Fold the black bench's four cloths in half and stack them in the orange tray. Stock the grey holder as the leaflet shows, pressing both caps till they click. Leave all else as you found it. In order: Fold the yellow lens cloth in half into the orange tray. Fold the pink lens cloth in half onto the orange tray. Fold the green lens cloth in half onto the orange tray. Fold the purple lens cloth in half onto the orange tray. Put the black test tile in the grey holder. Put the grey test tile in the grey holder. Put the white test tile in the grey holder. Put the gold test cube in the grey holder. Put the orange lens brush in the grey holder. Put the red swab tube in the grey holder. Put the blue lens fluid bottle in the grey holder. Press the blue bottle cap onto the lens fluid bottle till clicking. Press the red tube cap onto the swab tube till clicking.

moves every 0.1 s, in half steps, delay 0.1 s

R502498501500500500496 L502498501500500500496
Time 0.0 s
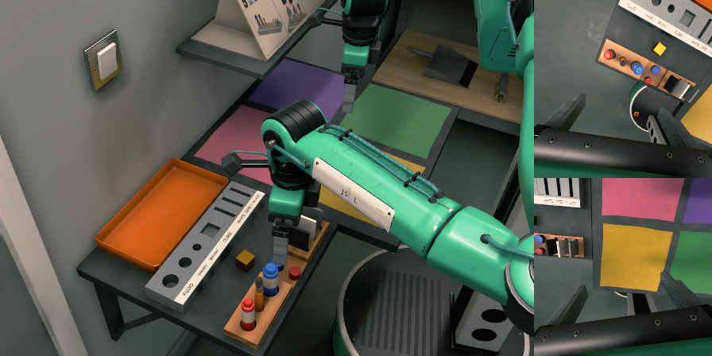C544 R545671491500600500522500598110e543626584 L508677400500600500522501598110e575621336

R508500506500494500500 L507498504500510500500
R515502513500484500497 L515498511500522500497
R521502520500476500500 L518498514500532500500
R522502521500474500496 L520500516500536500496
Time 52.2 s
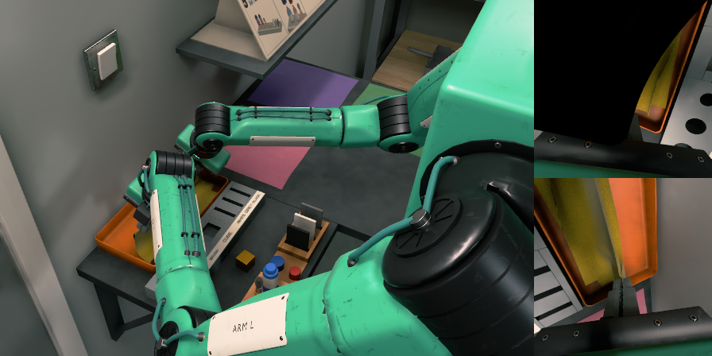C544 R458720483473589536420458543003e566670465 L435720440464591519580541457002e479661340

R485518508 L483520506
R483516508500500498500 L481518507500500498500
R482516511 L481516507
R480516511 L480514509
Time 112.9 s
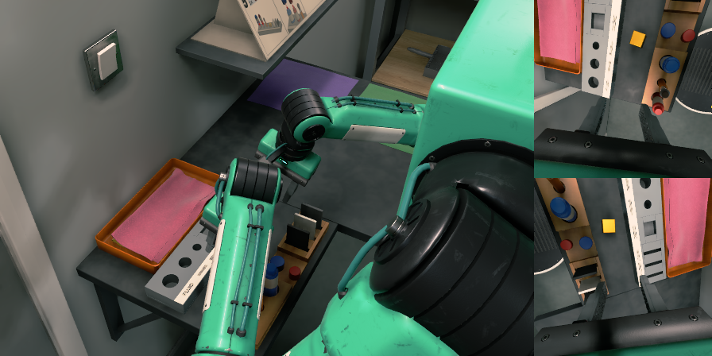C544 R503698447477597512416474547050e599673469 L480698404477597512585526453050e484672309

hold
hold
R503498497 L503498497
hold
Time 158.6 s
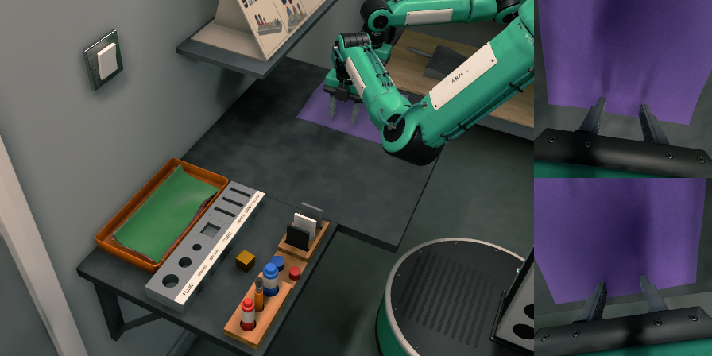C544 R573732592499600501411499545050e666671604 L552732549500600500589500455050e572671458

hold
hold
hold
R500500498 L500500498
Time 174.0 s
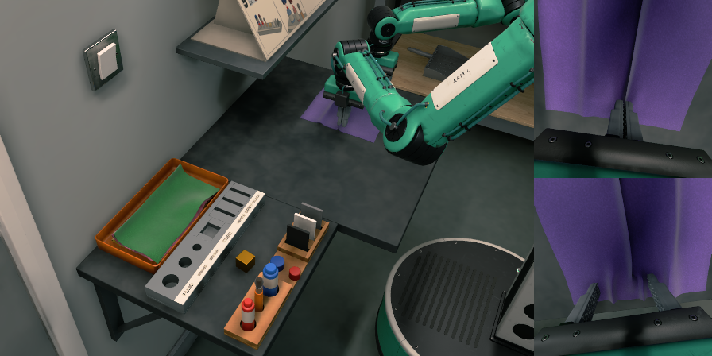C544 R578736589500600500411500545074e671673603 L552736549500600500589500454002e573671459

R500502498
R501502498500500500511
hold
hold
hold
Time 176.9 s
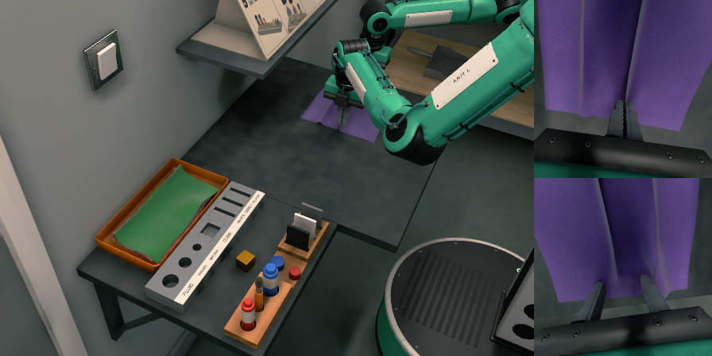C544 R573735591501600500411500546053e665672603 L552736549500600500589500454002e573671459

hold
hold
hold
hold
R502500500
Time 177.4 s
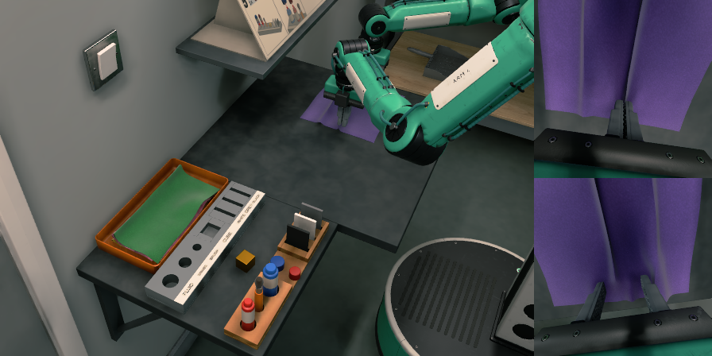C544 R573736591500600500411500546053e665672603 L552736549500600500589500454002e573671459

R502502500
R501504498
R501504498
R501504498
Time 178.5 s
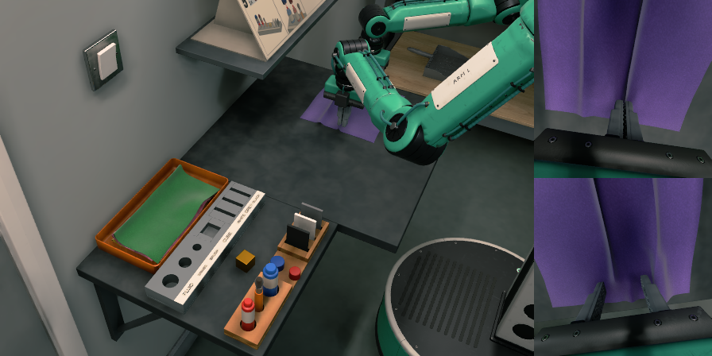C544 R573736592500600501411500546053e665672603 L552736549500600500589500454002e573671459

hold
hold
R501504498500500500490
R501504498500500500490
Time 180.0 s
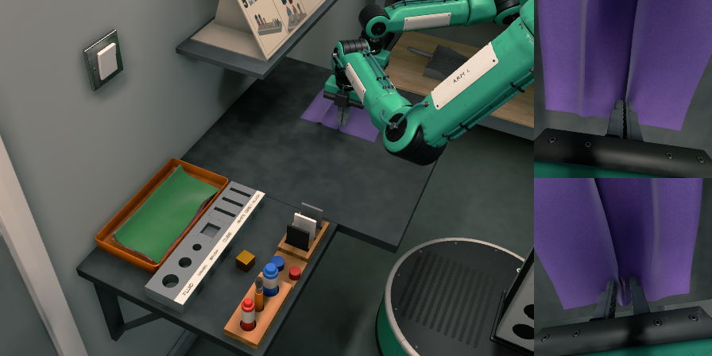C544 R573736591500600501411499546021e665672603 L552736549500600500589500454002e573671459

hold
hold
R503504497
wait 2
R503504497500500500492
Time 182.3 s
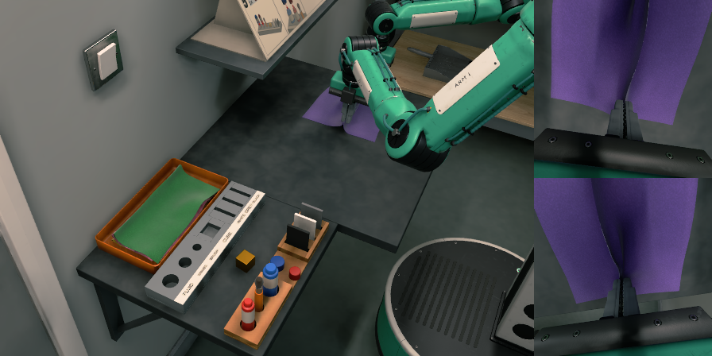C544 R575732590496600502410495543003e670672604 L555732547495600503590505457002e574672455

R513440493504502509500 L508436492506502509500
R514440490504502509500 L510436491504502509500
R514438490506502509500 L510434491504502509500
R515440492507502511500 L511436493505502511500
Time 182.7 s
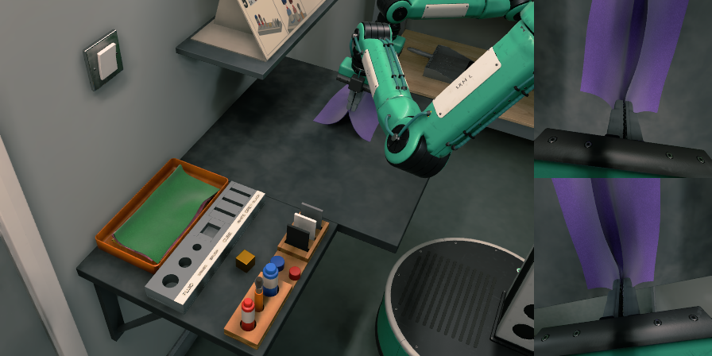C544 R578719589489599506411487544003e676670608 L557718546488599507589514456002e572671450

R514442490505502513500 L513438493505502511500
R515442492507502513500 L514440490507500513500
R516442490507502513500 L514442490508500515500
R516442490508502515500 L514444490508502515500
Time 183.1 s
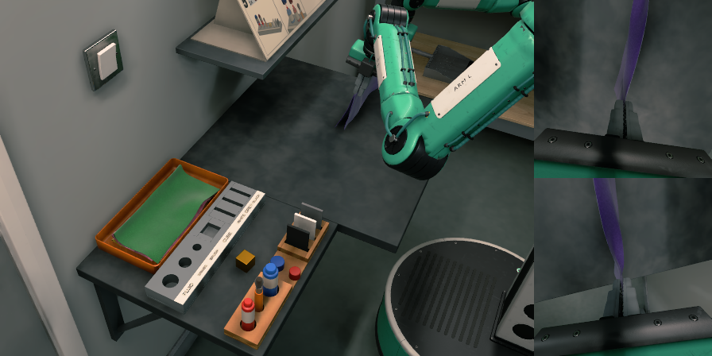C544 R581708587481598510413479545003e679670609 L559706545481598511587522456002e570671448

R516442490508502515500 L514442490506502515500
R516442490508500515500 L514440490508502515500
R516442490507500513500e513498503 L514442490507500513500
R516442490507502513500 L512442491507500513500
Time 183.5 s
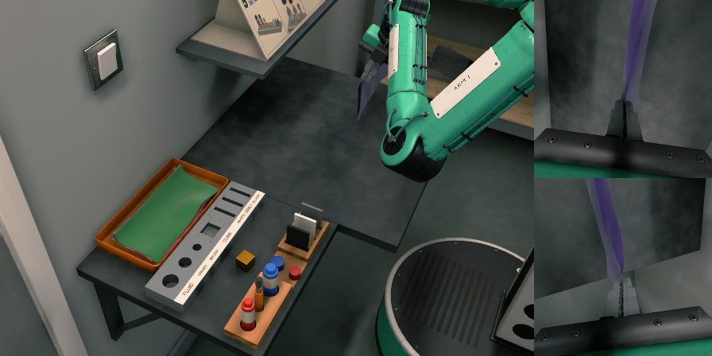C544 R585695585470594516417466544003e684668612 L562693543470594517583535456002e569670446

R516442490508502515500 L514442490506502515500
R516442490508502515500 L514442488506502515500
R516440490508500515500 L514442490508502515500
R514444490507500513500 L514446490507500513500
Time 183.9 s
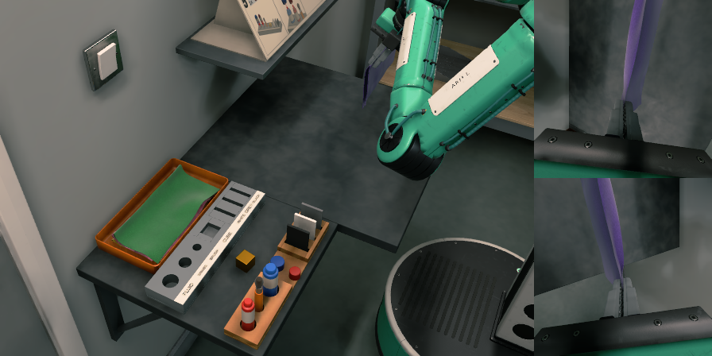C544 R587684584462590521421457543003e685668612 L565682542462590521579544457002e567669446

R511466493504502509500 L509466494504500509500
L503486497
hold
R500498498
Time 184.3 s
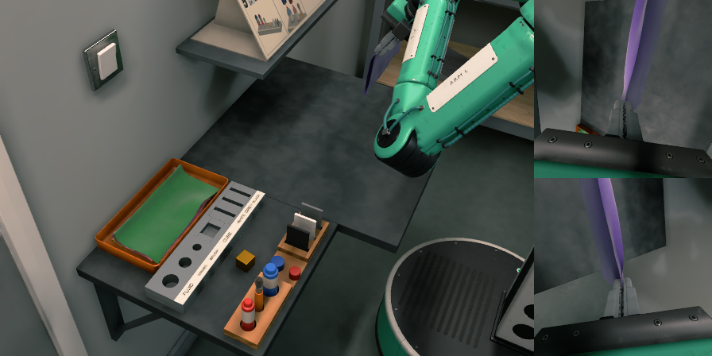C544 R589677583456587524424450542003e686667613 L566675541456586525576550458002e566668447

hold
B500501500
B500504500
B501511500
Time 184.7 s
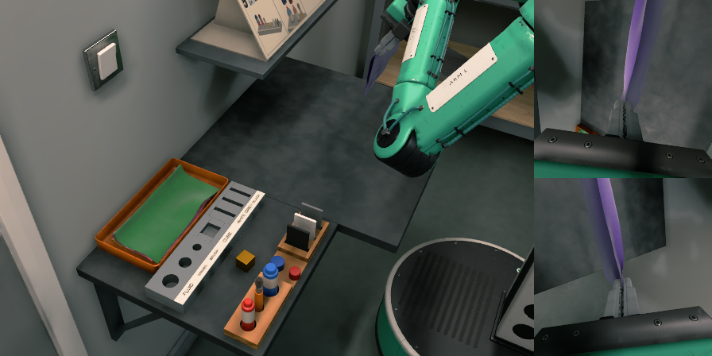C544 R589677583456587524424450542003e686667612 L566675540456586525576550458002e566668447

B501518500
R499498494502500500500 B502525500
B502532500
B503539500
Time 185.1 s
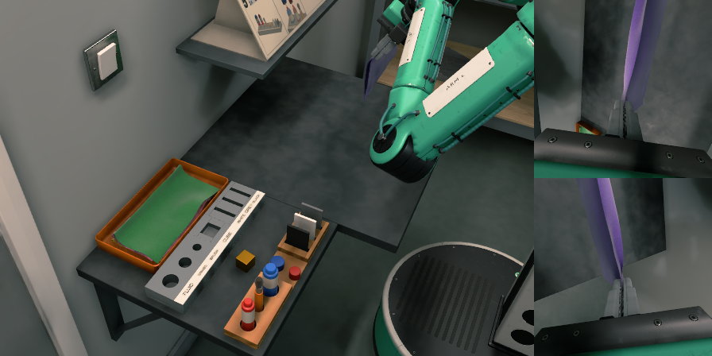C544 R585677576457587524424450542003e680667604 L562675534456586524576550458002e560668438

B503544500
B503550500
B503555500
B504560500
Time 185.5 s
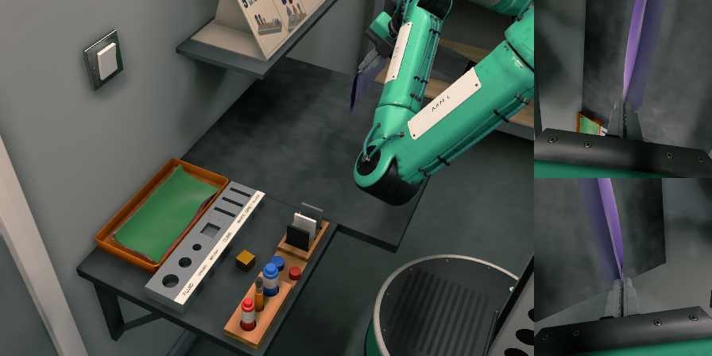C544 R576677562457587524424450542003e672667592 L553675520456586524576550458002e553668426

B504564500
B505568500
B505571500
B505573500
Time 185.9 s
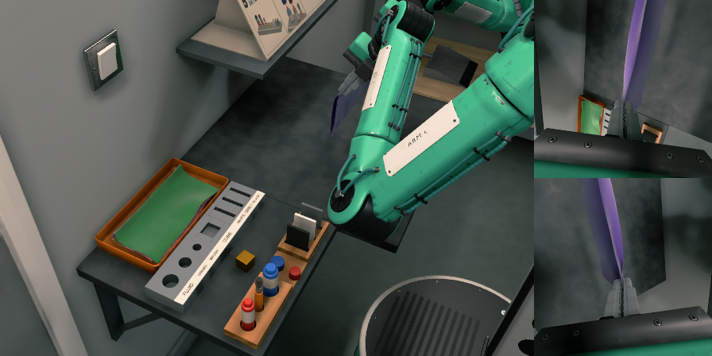C544 R562677539457587524424450542003e658667570 L539675497456586525576550458002e539668404

B505574500
B505575500
B505576500
B505576500
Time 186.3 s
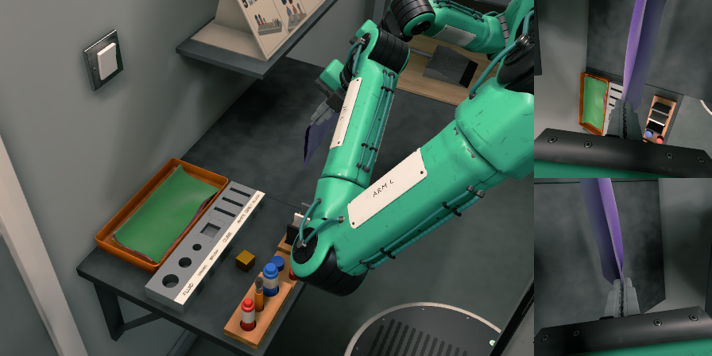C544 R543677510457587524424450542003e638667537 L520675468456586525576550458002e518668371

B505574500
B504572500
B504569500
B504566500
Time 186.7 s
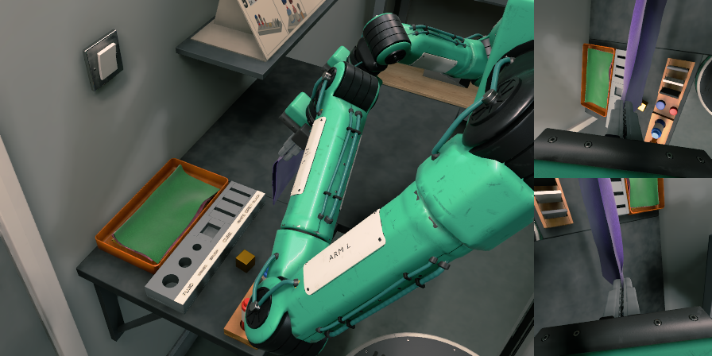C544 R528677487457587524424450542003e625667517 L505675444456586525576550459002e505668351

B504562500
B504558500
B504553500
B503548500
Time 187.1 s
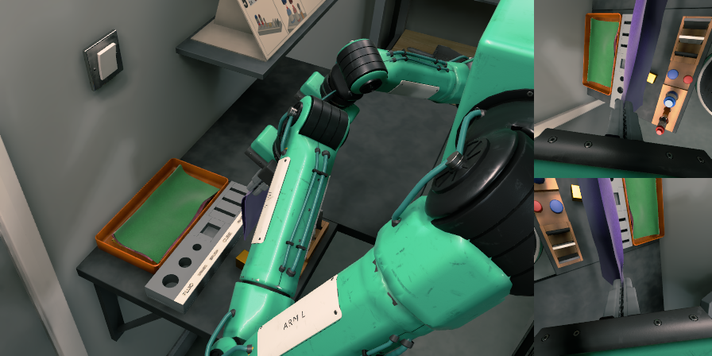C544 R514677464457587524424450542003e611667495 L491675422456586525576550458002e491668329

B503542500
B502536500
B502529500
B501522500
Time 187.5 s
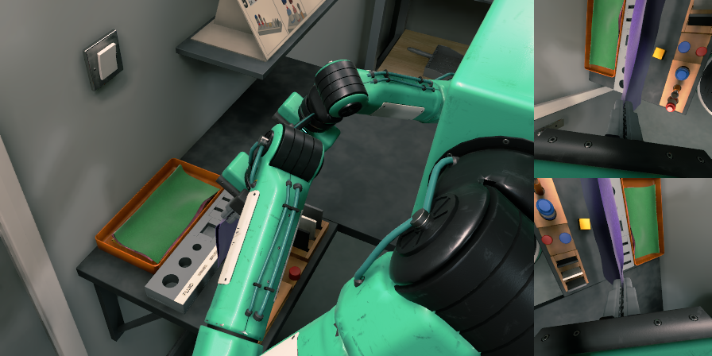C544 R504677449457587524424450542003e601667479 L481675407456586525576550459002e481668314

B501515500
B501509500
hold
hold
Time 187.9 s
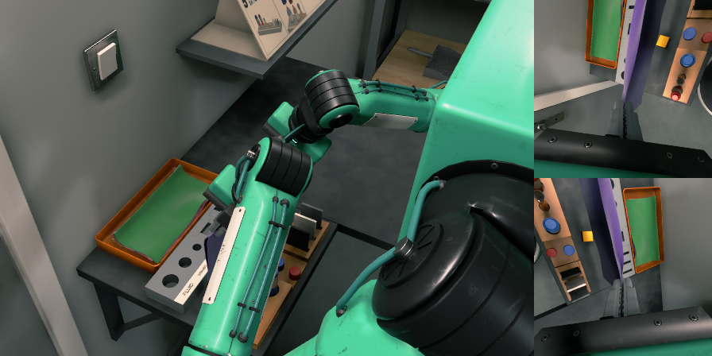C544 R500677443457587524424450542003e597667473 L477675400456586525576550459002e477668307

hold
hold
hold
hold
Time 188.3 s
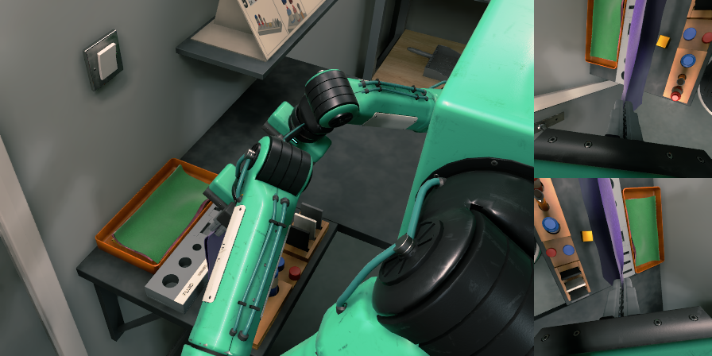C544 R501677443457587524424450542003e597667473 L478675401456586525576550458002e477668308

R484518520 L484518520
R470536544500500498500 L470538544498500499500
R462546557 L460546557497500497500
R460544557498500499500 L461546559
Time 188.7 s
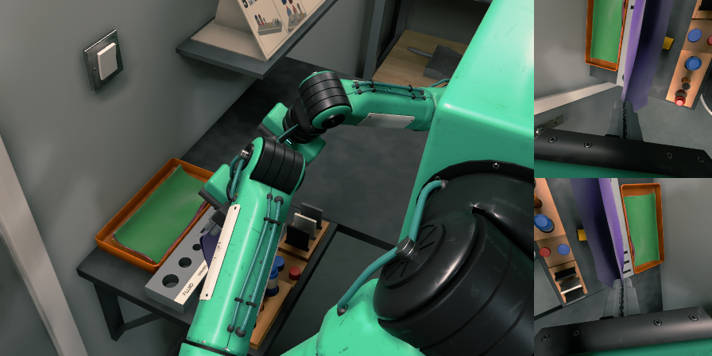C544 R498681447457587524424451542003e598666475 L475679405456587524576550458002e477667310

R462542555498500499500 L460546557500500498500
R463540552 L463544552500502498500
R469536543500500498500 L469536543500502498500
R476530535500500498500 L476528535501500498500
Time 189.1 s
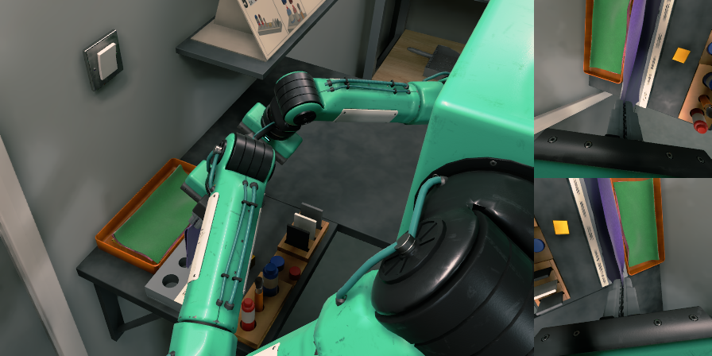C544 R489690459459588523423453543003e597664477 L466689417459588522577547457002e477667317

R478524528500500498500 L477524530501500498500
R478524528500500498500 L478524530499500496500
R478524528500500498500 L478526530
R478524528500500498500 L478524528500500498500
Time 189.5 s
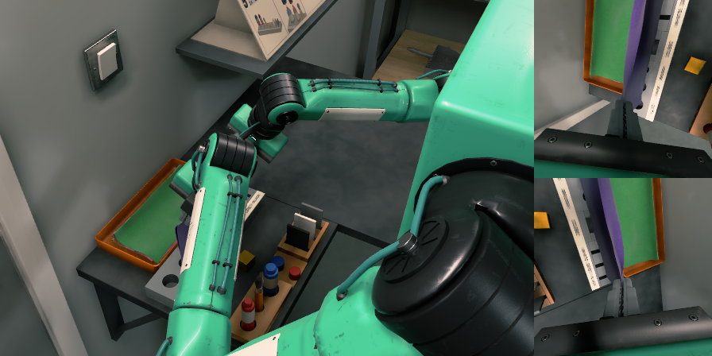C544 R483697467461589522422455543003e593663478 L460696426461590521579544457002e477666324

R475518523 L477518522
R475510516 L475510516
R474506511 L472508513
R474506511 L474506511
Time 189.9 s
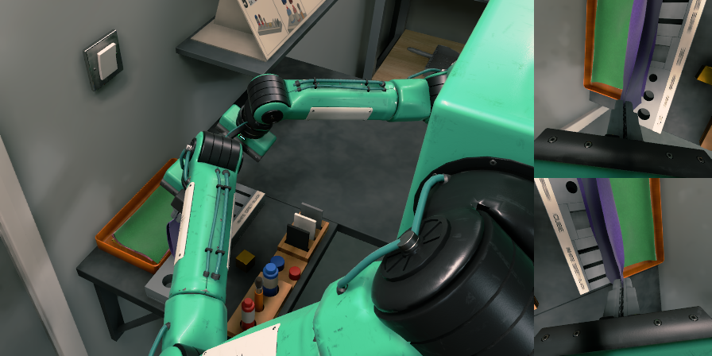C544 R478701472462590521421456543003e589663478 L455700431462590521579544457002e476664327

R474508512500500500500 L474506512
R475508514 L474508512
R472512513 L472514513
R472518513 L472520513
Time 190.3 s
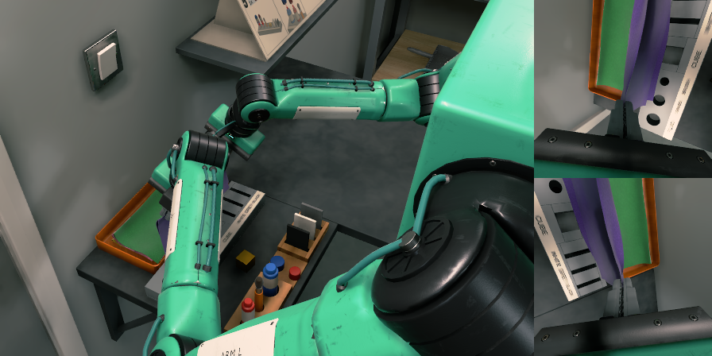C544 R473703475462590521421456543003e586663478 L450702433462590521579544457002e476663329

R472522513 L472522513
R474522512 L474522512
R476524510500500500500 L476524512500500500500
R478524512 L478526512500500498500
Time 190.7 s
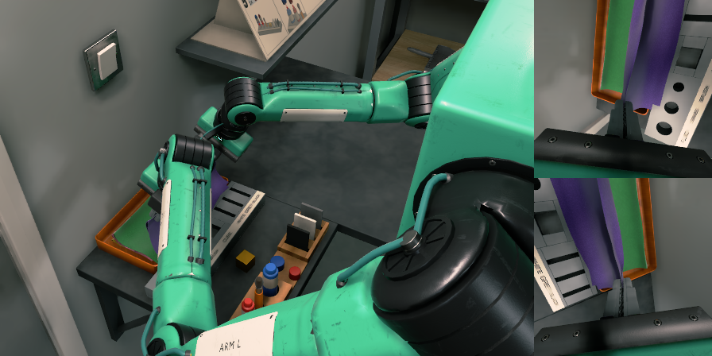C544 R467708478462590521421456543003e581663477 L444707436462590521579544457002e475662332

R480524511500500498500 L480526509
R480524509 L480524509500500498500
R481520507500500498500 L482522509
R483516508 L483518506
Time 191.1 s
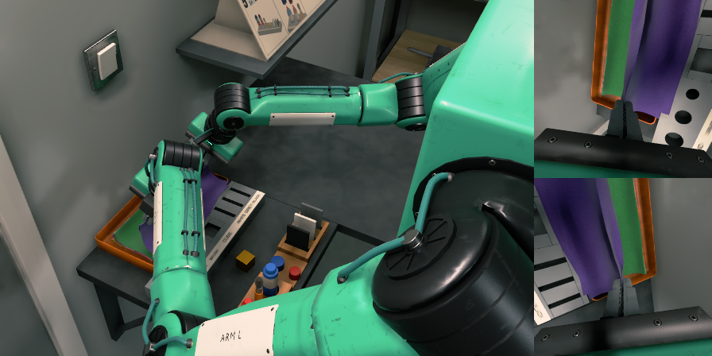C544 R461715481463591521421458544003e575664475 L438713440463591520580542456002e476660337

R485514508 L483516506500500500500
R487514505500500498500 L483514508
R485516506 L483516508500502498500
R485516506 L485516506
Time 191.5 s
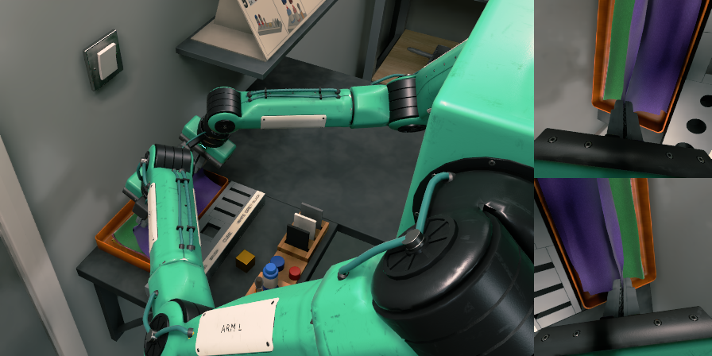C544 R458718483464591520420459544003e572663474 L435717441463591520580542456002e476659340

R485514506500500500500 L483514506500500498500
R485510506 L483512506
R485510508498500499500 L483512508
R485510508 L483512508500500500500
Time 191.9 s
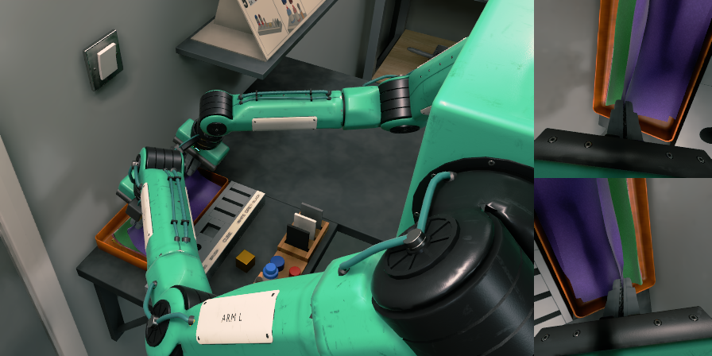C544 R454722485465591520420460544003e567663472 L431721443465592520580540456002e476657344

R483510508 L483512508500500498500
R485510506 L483512508
R489510505 L487510505
R491506504 L488508503
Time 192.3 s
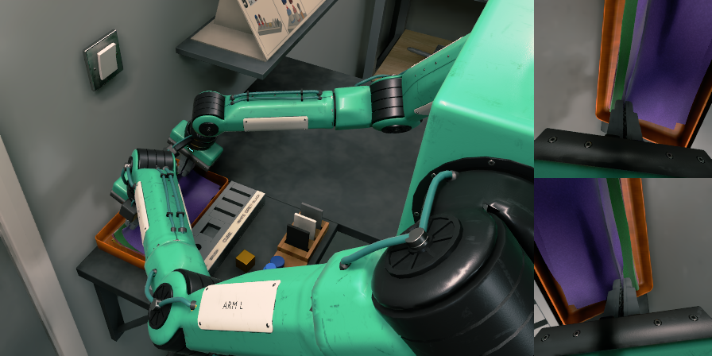C544 R451724487465592519419461544003e563662471 L427724446466592519581539456002e477654349

R490504502 L490506502
R490504502 L490506502
R490506502 L490508502
R493506504 L492508502
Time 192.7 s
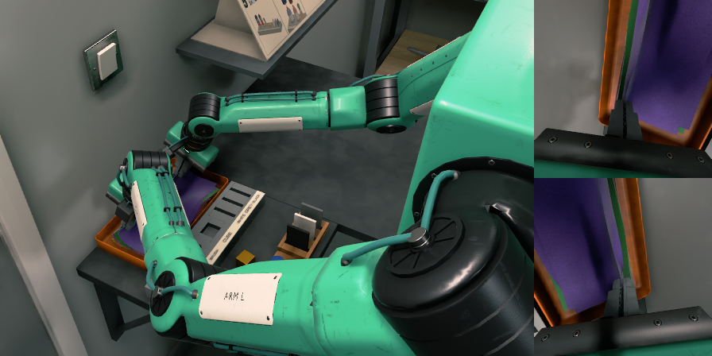C544 R449726488465592519420460544003e561662471 L425726447466592519581539456002e477653351

R496502501 L496502501
hold
hold
R501498498
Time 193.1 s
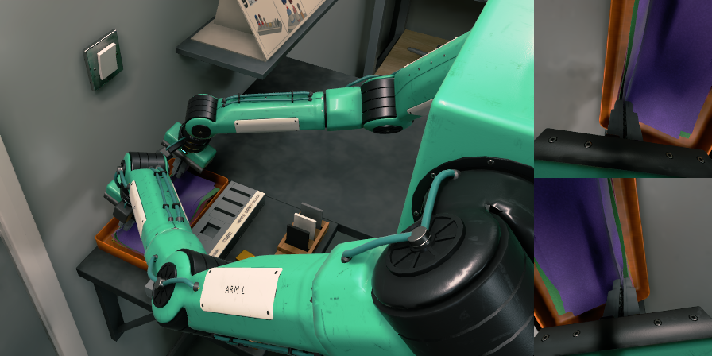C544 R448727489465592519420460544003e559661470 L424727448466592519581539456002e477652353

hold
hold
L499498496
hold
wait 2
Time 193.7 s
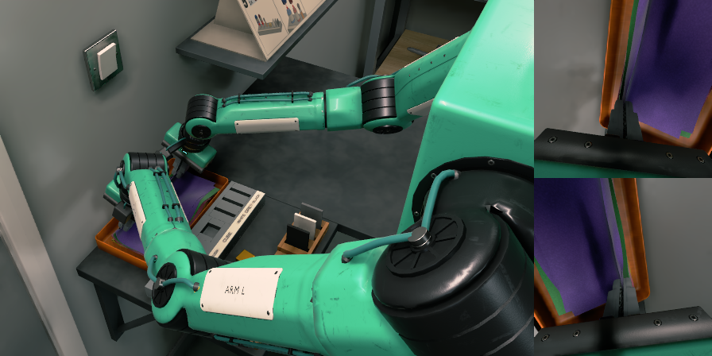C544 R448727489465592519420460544003e559661470 L424727447466592519581539456002e477652353

R501496498500500498510 L501496498500500500511
hold
hold
hold
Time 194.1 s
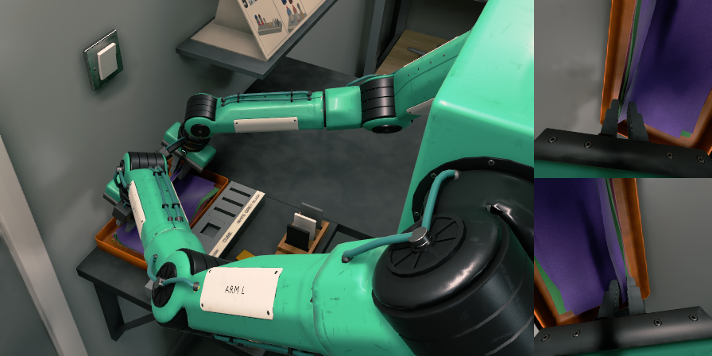C544 R448727489466592518419461544013e559661470 L423727447466592519581539456013e477652353

R500498498500500502513 L503498495500500500513
hold
hold
hold
R503492497 L501492498
